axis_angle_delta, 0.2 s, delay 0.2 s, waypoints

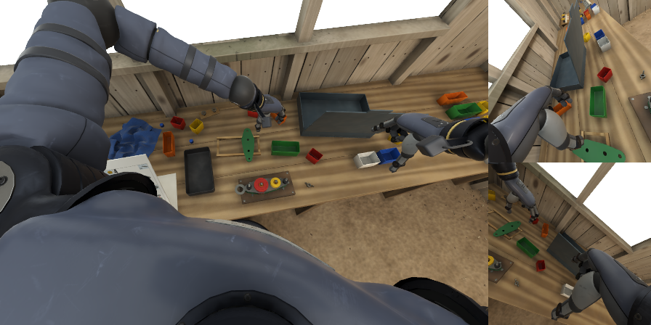R 437 -241 1183, 0 0 -100, 91 42 -1, 71, tips 15 -12 123, 16 104 124, 6 44 75, -10 40 66, -21 39 60. L 510 68 1042, 0 0 -100, -75 66 0, 70, tips 15 -4 124, 24 -89 125, 6 -90 125, -10 -40 66, -22 -39 60. Base. Head 20 66. Camera 106 20 1588, 38 14 -91, 33 -94 0

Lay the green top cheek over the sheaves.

right position: 0.0 0.0 -0.1; gripper: 7.0; thumb: -0.1 0.0 0.1; index: 0.0 0.2 -0.1; middle: 0.0 0.0 0.0; ring: 0.0 0.0 0.1; little: 0.0 0.0 -0.1
left position: -1.0 5.5 -4.8; rotation: -0.01 0.01 -1.00 16.8; gripper: 7.0; thumb: 0.0 0.0 0.0; index: 0.0 -0.1 0.0; middle: 0.0 0.0 0.0; ring: -0.1 0.0 -0.1; little: 0.1 0.0 -0.1
head: -0.6 -0.3
